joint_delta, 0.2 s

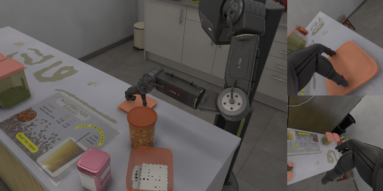R joints 157 7 -120 84 -56 71 -118, 474 29 1521, 0 0 -100, 100 0 0, 81, tips 13 -10 103, 18 89 104, 3 90 105, -11 90 102, -24 88 86. L joints 15 47 -39 114 47 -55 -1, 439 157 1008, 1 -1 -100, -71 71 -1, 81, tips 13 8 104, 20 -84 106, 5 -87 105, -8 -34 56, -18 -33 50. Torso joints 936. Camera 483 978 1652, -7 -80 -59, -100 9 0

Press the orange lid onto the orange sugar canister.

R499500500499500500499500 L500486493488488504499500t500500500i500496499m500500500r500500500l500500500
